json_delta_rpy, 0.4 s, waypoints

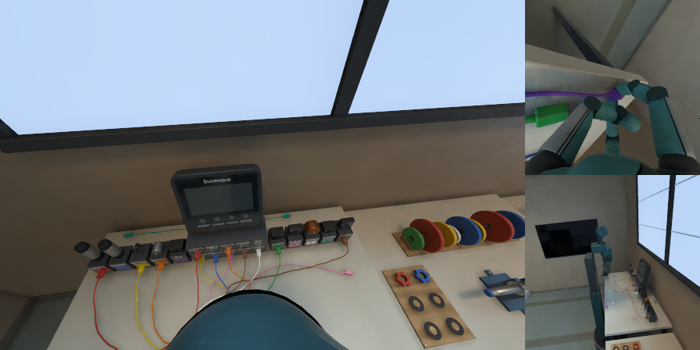R 20 571 9, 1 61 -79, 0 79 61, 25, tips 0 30 106, 14 8 150, -14 8 149. Base. Head -8 45. Camera 110 -11 805, 70 -10 -71, -14 -99 0

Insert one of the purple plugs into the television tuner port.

{"arm": {"position": {"x": 22.4, "y": -21.2, "z": 49.5}, "rotation": {"roll": 0.0, "pitch": -0.2, "yaw": -9.1}, "grip": 0.07, "thumb": {"thumb_x": 0.0, "thumb_y": -0.2, "thumb_z": -0.5}, "index": {"index_x": -19.8, "index_y": -11.9, "index_z": -13.7}, "middle": {"middle_x": 19.6, "middle_y": -11.7, "middle_z": -13.6}}, "base": {"forward": -0.1, "left": 0.0, "turn_left": 0.0}}
